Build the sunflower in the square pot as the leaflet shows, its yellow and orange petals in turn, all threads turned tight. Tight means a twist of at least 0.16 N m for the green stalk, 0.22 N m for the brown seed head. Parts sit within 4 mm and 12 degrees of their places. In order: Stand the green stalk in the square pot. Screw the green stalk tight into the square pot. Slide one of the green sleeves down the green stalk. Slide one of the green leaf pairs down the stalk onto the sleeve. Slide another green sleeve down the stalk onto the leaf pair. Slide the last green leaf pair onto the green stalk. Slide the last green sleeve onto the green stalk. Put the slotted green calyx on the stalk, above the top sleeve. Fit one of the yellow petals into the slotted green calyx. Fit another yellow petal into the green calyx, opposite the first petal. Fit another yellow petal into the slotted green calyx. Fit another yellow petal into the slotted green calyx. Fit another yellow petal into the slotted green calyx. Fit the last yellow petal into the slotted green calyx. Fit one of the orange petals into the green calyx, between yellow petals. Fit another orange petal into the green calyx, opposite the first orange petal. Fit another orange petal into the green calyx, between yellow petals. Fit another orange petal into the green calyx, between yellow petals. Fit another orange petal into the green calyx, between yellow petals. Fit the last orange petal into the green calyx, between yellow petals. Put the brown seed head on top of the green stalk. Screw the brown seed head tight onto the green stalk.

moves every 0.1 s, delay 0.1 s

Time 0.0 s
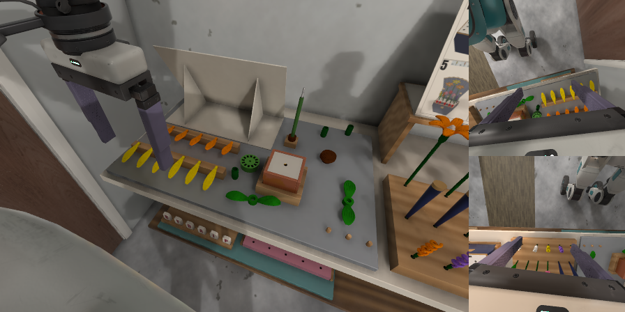C545 R618573264500600500412500548128e625517190 L456567320500600500412500548128e386501292 E529545

hold
R500497500 L500497500
R500490500e500491500 L500490500e500491500
R500482500e500482500 L500482500e500482500
R500477500e500477500 L500477500e500477500
R500477500e500478500 L500477500e500477500
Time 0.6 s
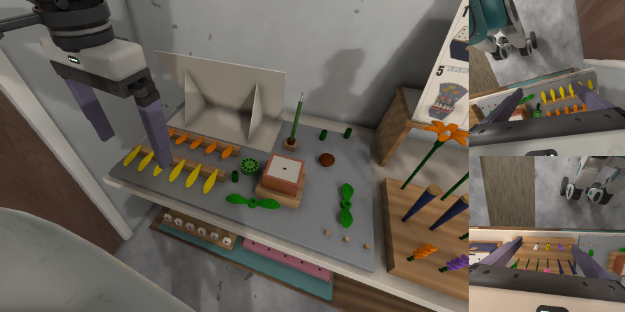C545 R618572264500600500412500548128e625518191 L456566320500600500412500548128e387502292 E529545

R500479500e500479500 L500479500e500479500
R500487500e500483500 L500486500e500484501
R500495500 Le500492501
hold
hold
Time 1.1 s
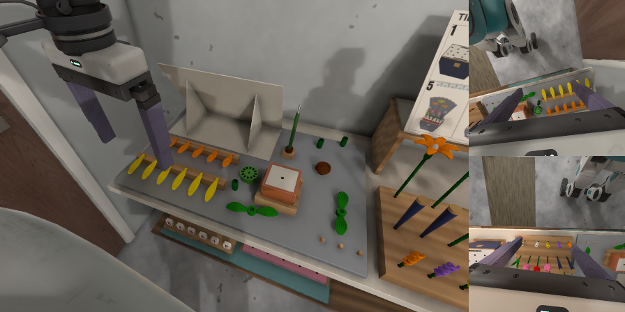C545 R618573264500600500412500548128e625517191 L457567320500600500412500548128e387501292 E529545

hold
hold
B500500502
B500500511
B500500525
R499499501 L499500500 B500500540
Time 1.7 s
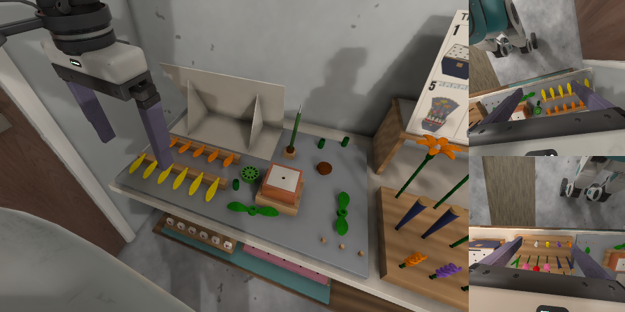C545 R618573264500600500412500548128e625517190 L456567320500600500412500548128e386501292 E529545

B500500553
R499500501 B500500563
L499500500 B500500568
B500500570
B500500567
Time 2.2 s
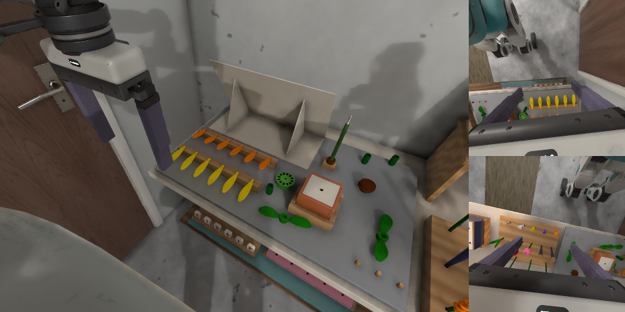C545 R617573265500600500412500548128e625517191 L456567320500600500412500548128e386501292 E529545

B500500561
B500500551
B500500538
L501500500 B500500523
R501500499 B502500508
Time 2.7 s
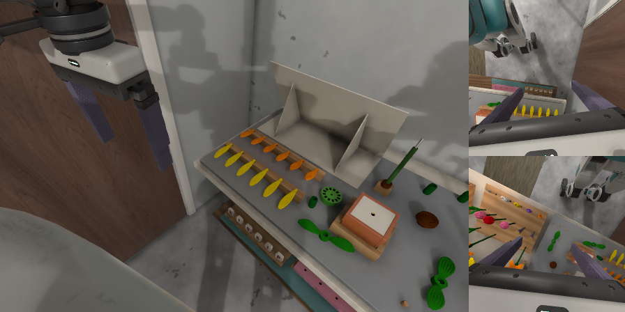C545 R618573265500600500412500548128e625516191 L456567320500600500412500548128e386501292 E529545

L501500500 B512500500
B528500499
B542500500
B550500500
B550500500
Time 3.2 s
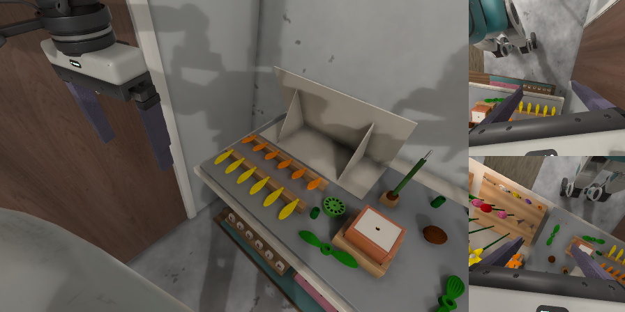C545 R618573265500600500412500548128e625517191 L456567320500600500412500548128e387501293 E529545

B541500500
B527500500
L499499498
hold
hold
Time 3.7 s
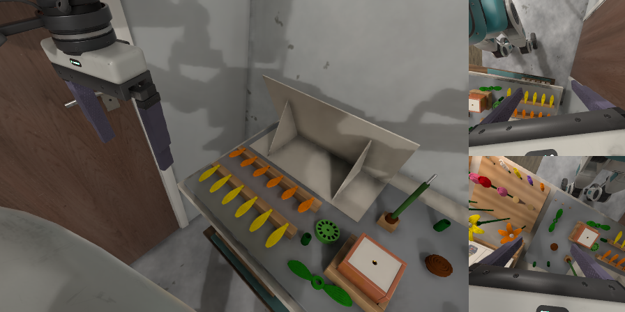C546 R618573264500600499412500548128e624516190 L456567320500600500412500548128e386501292 E529545

hold
R501501501
hold
hold
hold
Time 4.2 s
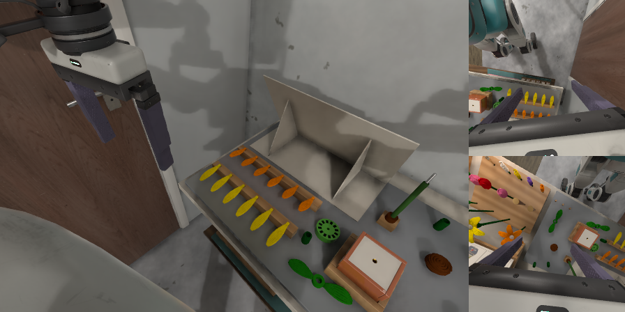C545 R618573264500600500412500548128e625517190 L456567320500600500412500548128e386501292 E529545

hold
E491501
E467503
E434505
E401508
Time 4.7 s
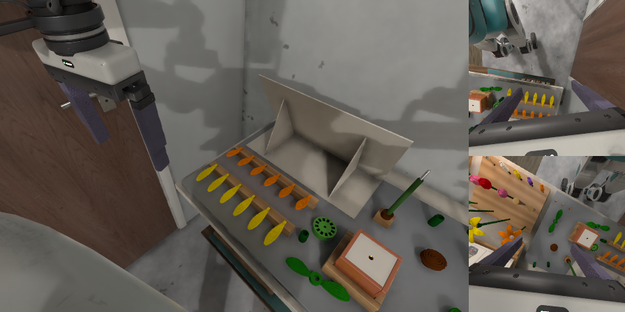C546 R617573267500600500411500546128e625517193 L455567319500600500411500546128e385501290 E528545

E378510
E370511
E377510
E399508
E434505
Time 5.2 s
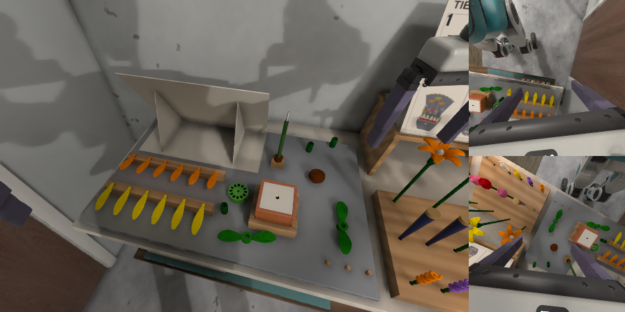C548 R580572325500600500400500492128e626516267 L414566282500600500400500492128e371500220 E495548

hold
hold
hold
hold
hold
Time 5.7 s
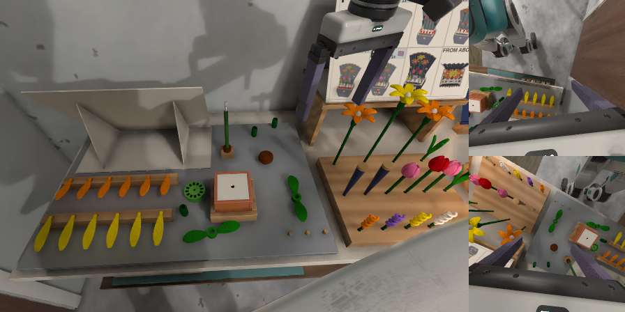C550 R549572344500600500407500463128e610515302 L403566255500600500407500463128e380499184 E479549

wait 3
L500500500500499500500
L499500499500497499500
L498499499501495499500
L498499499501494499500
L498500498501492498500e501503493
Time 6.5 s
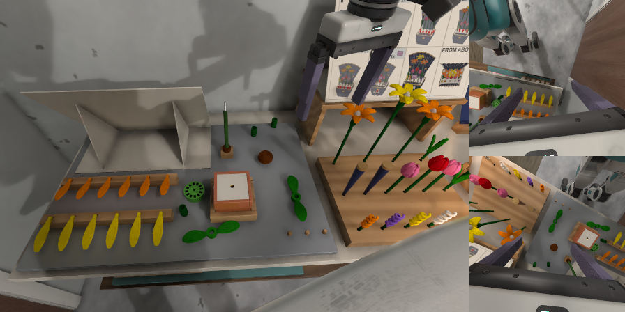C550 R549572344500600500407500463128e610515302 L403566255501600501409501458128e380500183 E478549

L497500498502490497500
L497499498502489497500
L497499498502488497500e500506491
L497500499502486496500
L498500499502485495500e500509490
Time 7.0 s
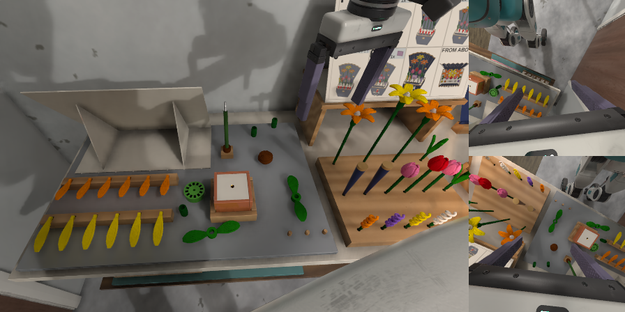C550 R549572344500600500407500463128e610516302 L401566254506600505420508440128e380505178 E478549

L498501498501484494500
L499501499501484494500
L500501500501483493500
L501501501501482492500e498517492
L503501501501482491500e497520494
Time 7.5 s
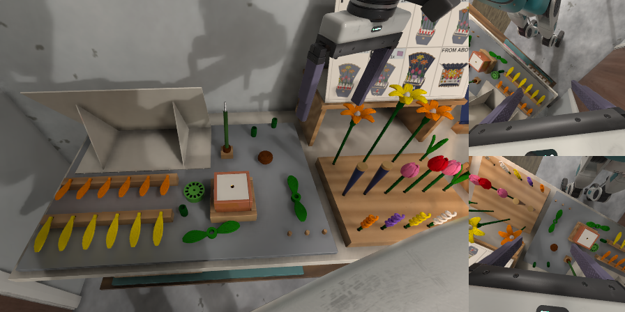C550 R549572344500600500407500463128e610515302 L401566254516598512444519419128e379511173 E478549

L504502502500483491500e496520496
L505502504499483491500e496517498
L507502505498483490500e495519501
L508501506498483489500e495520502
L509501507497483489500e494521505
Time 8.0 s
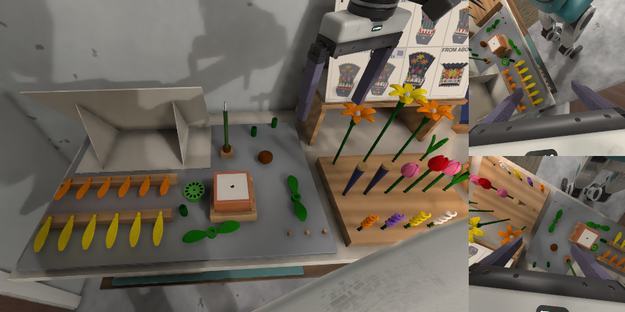C550 R549572344500600500407500463128e610515302 L404567256529594518478525406128e377521171 E478549

L511501509496484489500e493519509
L512500510495485490500e492518511
L513499510495486490500e493514513
L514499510494487491500
L515498510492487492500
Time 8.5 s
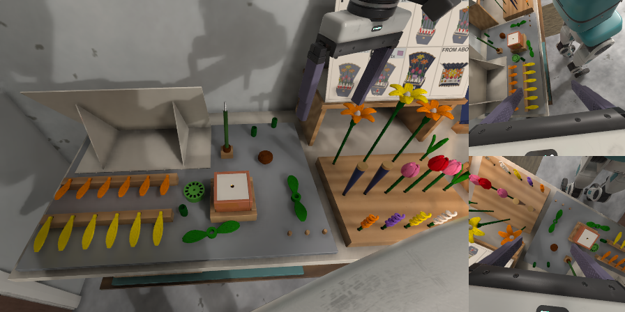C550 R549572344500600500407500463128e610515302 L409567260540589521508519402128e373531176 E478549

L515498510491487493500e493508519
Re500498499 L514497510491488494500e494503518
Re500499499 L513497509491488495500e495498518
L513495509489487496500e496496521
Re499499500 L512495508488487498500e496492521
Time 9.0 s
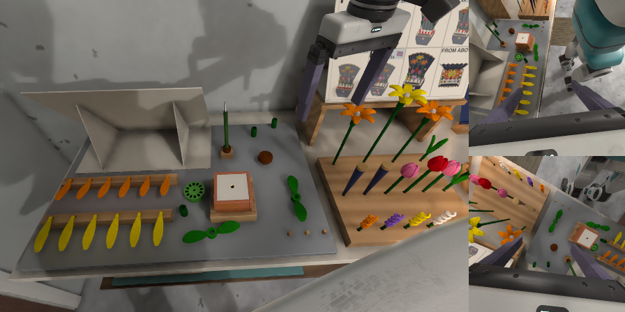C550 R549572344500600500407500463128e610515302 L417566266547587516535499406128e370535186 E478549

L511497507489488500500e497490518
L508496506490487501500e499488518
L506496504489486502500e500483516
L504496503489486504500e500482513
L502495503490485505500e501482512
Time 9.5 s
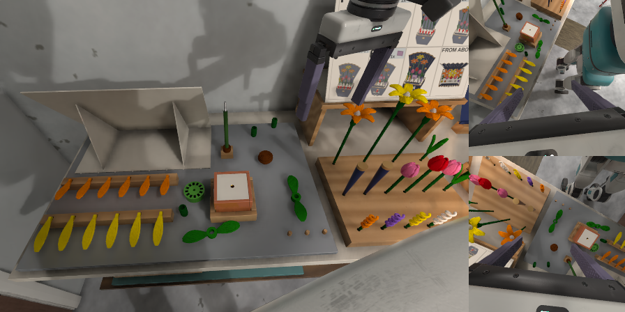C550 R549572344500600500407500463128e610515302 L422563269543590508557480421128e369528196 E478549

L499495502491485506500e503479510
L497495501491484507500e504477508
L495495501492483507500e505477506
L493495500492483507500e506477504
L491494499493483507500e507477502
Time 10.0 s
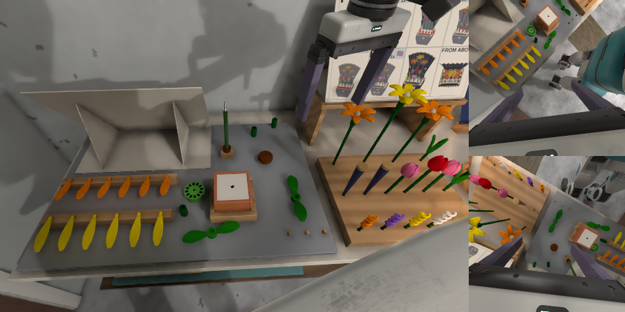C550 R549572344500600500407500463128e610515302 L421561270530595503581477446128e370517201 E478549

L490494499494483508500e507478500
L489493498495483508500e508479498
L489493498496483507500e508481496
L489493498497484507500e509481495
L488493497497484507500e509482495
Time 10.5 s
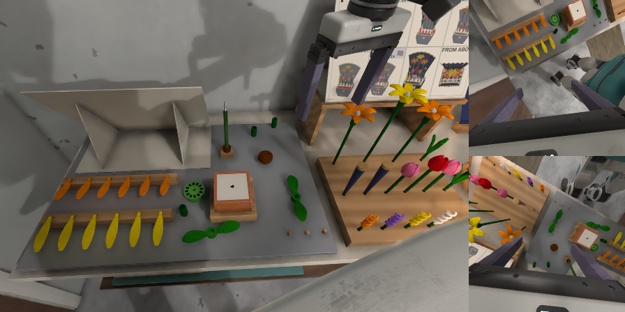C550 R549572344500600500407500463128e610515302 L415557269516599501596484477128e374505201 E478549

L488492497498485506500e508484494
L489493497498486506500e508485493
L489494496499487505500e508487494
L490494496499488504500e507489493
L492494497499490504500e506490494
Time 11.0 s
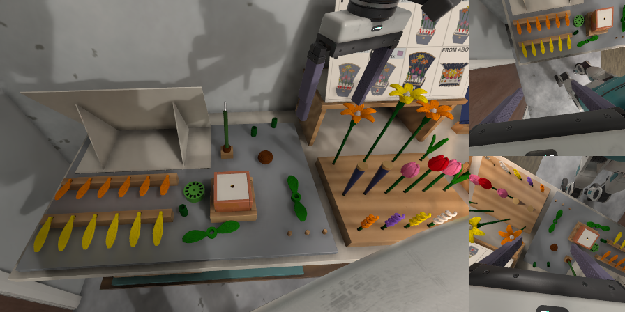C550 R549572344500600500407500463128e610515302 L409553267506600500600494505128e379497197 E478549

L493495497500491504500e506492495
L494496497500493503500e505494495
L495497498500495502500e504496497
L497498499500496501500e502497498
L498499499
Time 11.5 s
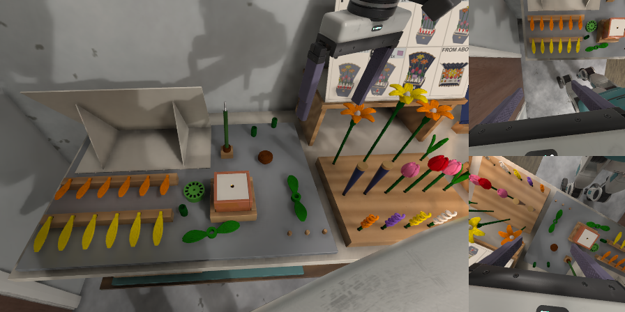C550 R549571344500600500407500463128e610515302 L405551266500600500598500519128e382493195 E478549

hold
L500500500
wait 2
R495499503500510500500 L500511500500500500460e495507502
R489498506500521500497 L500522500500500500460e490516504
R482498509500531500500 L500525500500499500460e488520505
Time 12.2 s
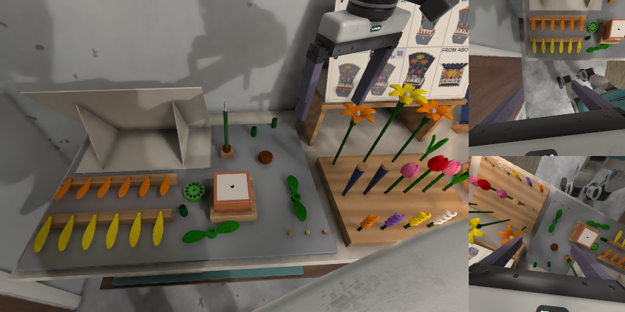C550 R549572344500600500406500465128e609514303 L405551265500600500598500520128e381494195 E478549

R479498511500538500491 L500520499e491516504
R477498512500542500500 L500510500500500500460e495509502
R476498512500544500482 L500503500500500500460
R476498513500545500500 L500500500500500500460
R476498513501545501486 L500500500500500500472
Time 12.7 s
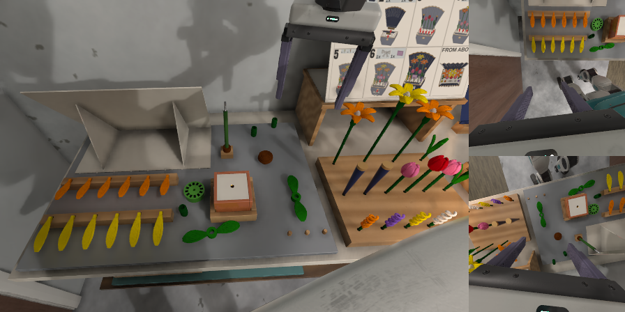C550 R537570350500600499408501538109e599508309 L405560265500600500598500521066e377500196 E478549

R476498513501545501500
R477498514500545500482
R476499514500545500500
R476500514501545500482e473490506
R476500514501545500500e473490505
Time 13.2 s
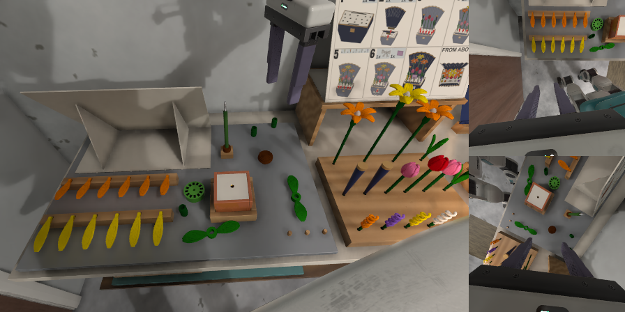C550 R524569358500600499468501595077e585504315 L405560265500600500598500521038e377500196 E478549

R476499514501545501488e473493505
R476500513501545501500e472495505
R477501512501545500491e471496504
R476500512501545500500e470497504
R476500512500545500495e470499503
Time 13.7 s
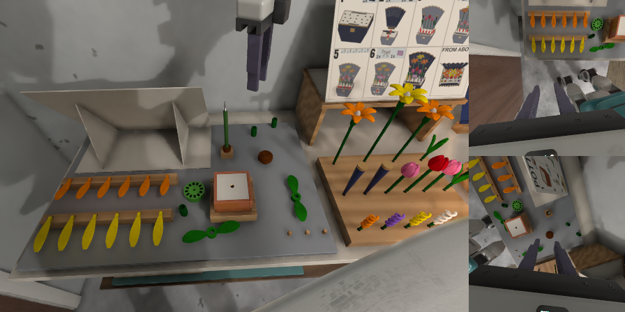C550 R512569364500600500543500590038e569500317 L405560265500600500598500521038e377500196 E478549

R476500511500544500500e469500502
R476500510501544500500e471504502
R477500510501542500500
R480500508501538500500
R485500506501529500500
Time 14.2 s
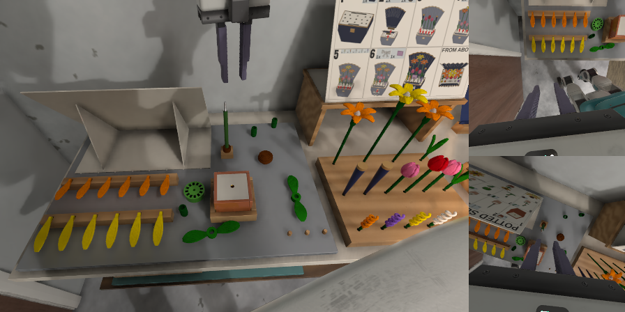C550 R498569371500600500598500520032e551502319 L405561265500600500598500521038e377500196 E478549

R490500504501519501497e491507503
R495500502500510501500
R499500501500503500500 L500500500
hold
hold
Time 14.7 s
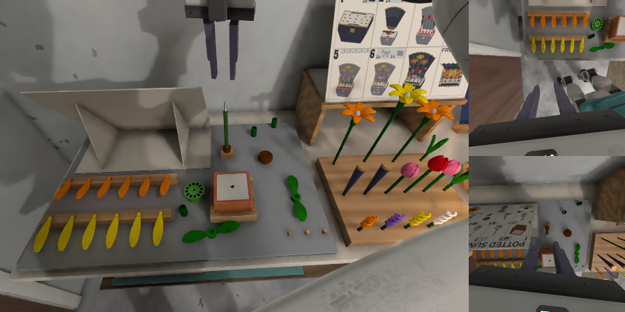C550 R493570373500600500599500488032e546504319 L405561265500600500598500521038e377500196 E478549

hold
hold
hold
hold
R500515500
R500531501
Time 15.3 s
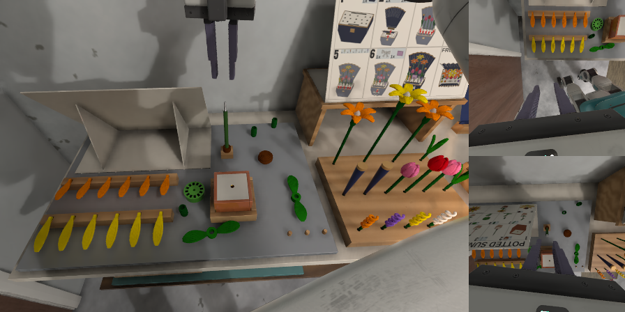C550 R493569373500600500599500488029e546504319 L405561265500600500598500521038e377500196 E478549

R501546502
R501553501
R500548500
R500537500
R500528500
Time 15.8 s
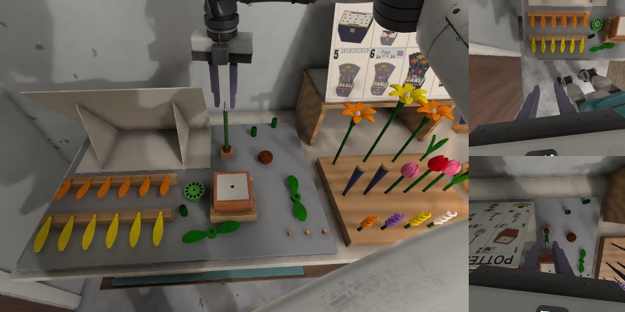C550 R493590373500600500599500488029e548513323 L405561265500600500598500521038e377500196 E478549

R500521500500500500471
R500511500
hold
R500500500
hold
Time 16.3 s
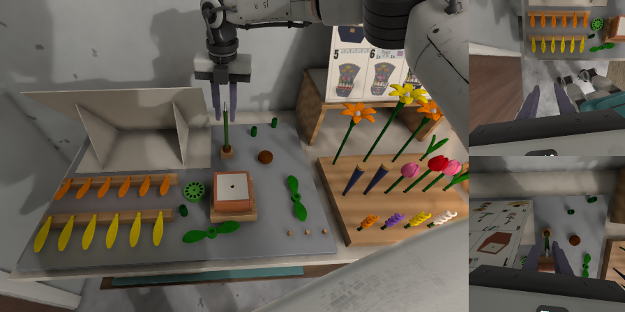C550 R493602373500600500599500488019e547518324 L405561265500600500598500521038e377500196 E478549

hold
hold
hold
R500490500
R500480500500497500500
R500476498500486500500
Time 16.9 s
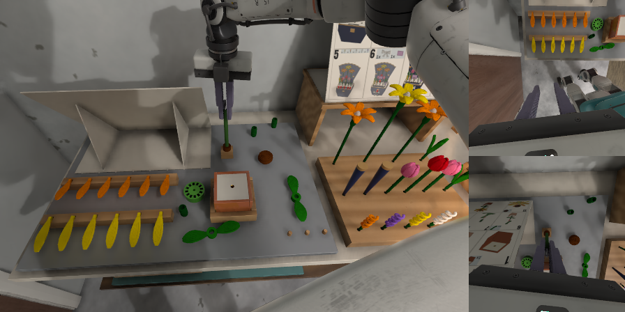C550 R493599373500600500599500489011e548517324 L405561265500600500598500521038e377500196 E478549

R501478495500474500500
R502480493500463500500
R503483492500456500500
R503485491500453500500e510492498
R503488490500452500500e509493499
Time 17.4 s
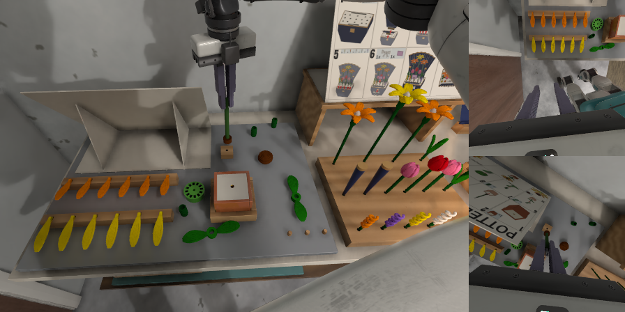C550 R494588370500600500587500549011e552512323 L405561265500600500598500521038e377500196 E478549

R502489488499451500500e511495498
R503490485499451500500
R503490481500452500500
R503491476500452500500
R504492469499452500500
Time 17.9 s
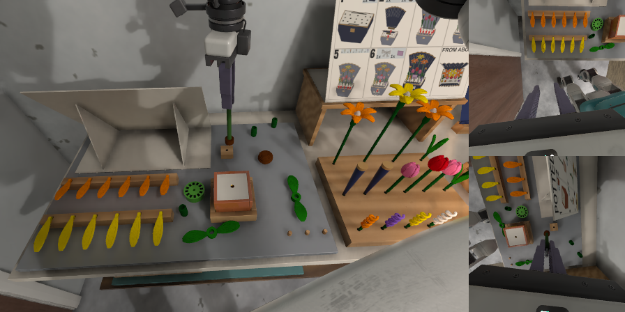C550 R495582361500600501514499599011e559509322 L405560265500600500598500521038e377500196 E478549

R504494463499452499500
R504495456499452499500e519493495
R504496453499452500500
R504496457499452500500
R503495465499452499500
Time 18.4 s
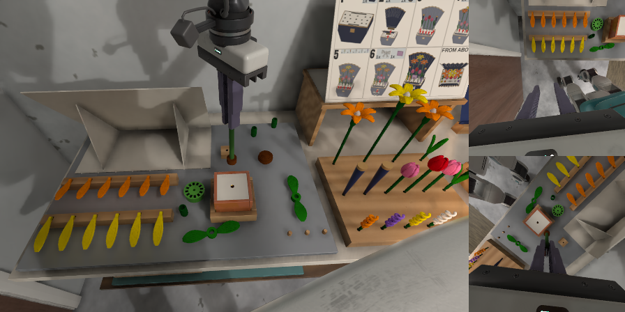C550 R498579339500600501430499571011e570507320 L405561265500600500598500521038e377500196 E478549

R502494475499452499500
R500493483499451499500e503501500
R500494489499452500500e501501500
R499495493499454500500
R500502496499461500500
